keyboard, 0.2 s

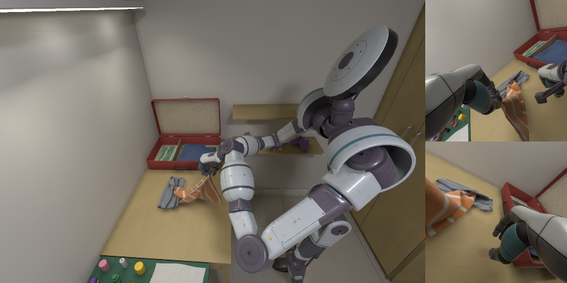R -71 959 1031, -1 100 0, -90 -1 43, 34, tips 21 31 153, 30 85 155, 6 86 155. L -69 765 826, -13 99 4, 96 14 -26, 0, tips 21 -49 153, 30 -60 154, 6 -63 154. Base. Camera 1056, -3 56 83, 100 6 0

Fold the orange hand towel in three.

-
